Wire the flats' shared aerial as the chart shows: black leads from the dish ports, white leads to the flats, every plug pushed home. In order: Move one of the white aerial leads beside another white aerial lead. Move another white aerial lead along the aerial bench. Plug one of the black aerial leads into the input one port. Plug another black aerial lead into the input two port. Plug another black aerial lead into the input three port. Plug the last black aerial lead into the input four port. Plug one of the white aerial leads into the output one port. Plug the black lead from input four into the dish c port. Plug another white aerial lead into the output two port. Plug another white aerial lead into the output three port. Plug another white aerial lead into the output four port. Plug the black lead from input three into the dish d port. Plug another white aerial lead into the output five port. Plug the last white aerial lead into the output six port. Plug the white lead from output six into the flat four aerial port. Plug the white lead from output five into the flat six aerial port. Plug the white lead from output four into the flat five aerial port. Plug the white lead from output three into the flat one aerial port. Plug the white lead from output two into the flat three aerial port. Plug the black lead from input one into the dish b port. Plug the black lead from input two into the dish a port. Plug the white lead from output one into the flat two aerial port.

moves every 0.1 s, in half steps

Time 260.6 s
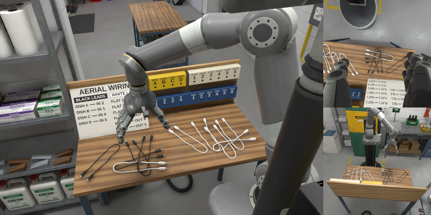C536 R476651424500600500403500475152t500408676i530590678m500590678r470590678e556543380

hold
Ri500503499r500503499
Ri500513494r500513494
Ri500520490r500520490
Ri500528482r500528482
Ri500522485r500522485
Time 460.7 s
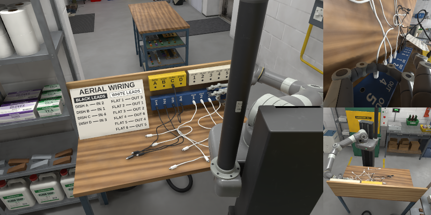C536 R579713553420559494442420487000t500487659i530600674m500507662r470600674e653649463

Rm500477483r500497501
Ri500497501m500476483r500497501
R499500506
Ri500498501r500498501
Rm500477483
Rt500510493i500507497m500484488r500507497
Rt500499497i500519489m500499495r500520489
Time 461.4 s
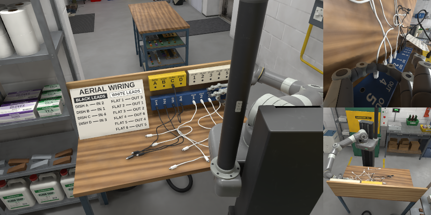C536 R579713553420559494442420487000t500487659i530599674m500507662r470599674e653649463

Rt500492500i500521487m500510498r500523486
Rt500491500i500518488m500512499r500521485
Rt500492500i500514489m500512500r500513490
Rt500496500m500506501
Rm500501500
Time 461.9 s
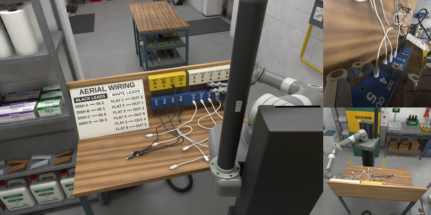C536 R579713554420559495442420487018t500478658i530624658m500520660r470625657e653649464

R504498497
R515490493m500499500
R527480484t500501500
R530476478
R522474469502500498500
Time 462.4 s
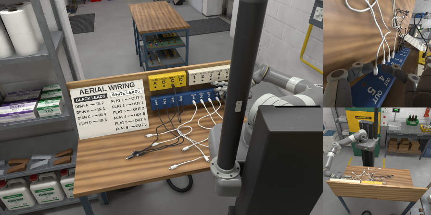C536 R584709550420560495441420487017t500479658i530625657m500519660r470625657e657647460

R498470451502498491500
R472468432502498487500e540474455
R456464421501498484500e538470454
R451462416501498484500e534462457
R448460412503498483500e529454464
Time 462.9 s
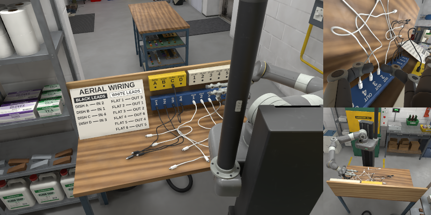C536 R575699530429571496431430485017t500479658i530625657m500519660r470625657e668638447

R448462412503496483500e523452471
R450460412501496484500e517446480
R448460412501498484500e510446488
R448462412501498484500e504444497
R444462413501494484500e496440509
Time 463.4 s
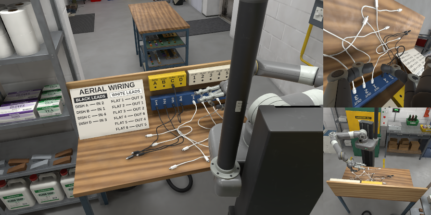C536 R560689505443582496420443482017t500479658i530625657m500519660r470625657e672623441

R435468419502486481500e479442537
R425472429502476481500e460438565
R413480442504464481500e435444594
R406486456506454478500e412448613
R404492468506450480500e392450615
